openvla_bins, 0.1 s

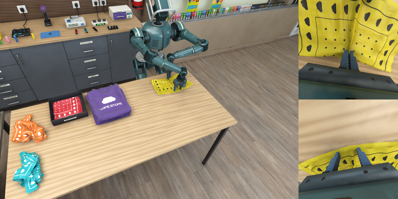R 255 -95 1629, -11 63 77, -90 26 -34, 51. L 182 -206 1705, -2 77 64, -90 26 -34, 4. Base. Camera 1102, 6 -69 -72

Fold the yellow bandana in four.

128 128 128 128 128 128 110 128 128 128 128 128 128 15 128 128 128
